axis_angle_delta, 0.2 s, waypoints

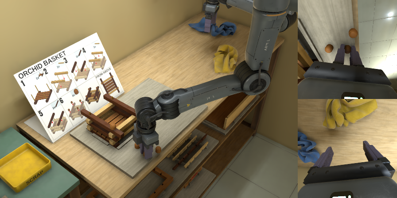R 335 -375 174, 0 0 -100, 0 100 0, 94. L 328 441 32, 0 0 -100, -82 57 0, 21. Base. Camera -20 1189 958, 32 -71 -63, -91 -41 0

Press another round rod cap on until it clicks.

left position: 0.1 -0.1 1.5; gripper: 0.0
base: 0.0 0.0 0.0
